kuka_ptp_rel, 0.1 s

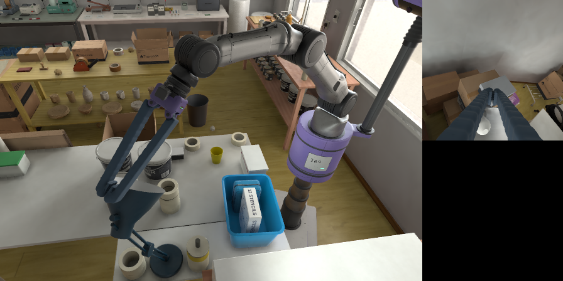R joints 38 44 42 2 49 152, 944 -691 1548, 57 -41 -71, -29 -91 30, 0. Torso joints 370. Camera 1294 -337 2113, -72 -18 -67, -26 97 2

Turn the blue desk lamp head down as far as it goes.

PTP_REL {A1 0.11, A2 -0.63, A3 1.67, A4 0.13, A5 -1.04, A6 -0.20}
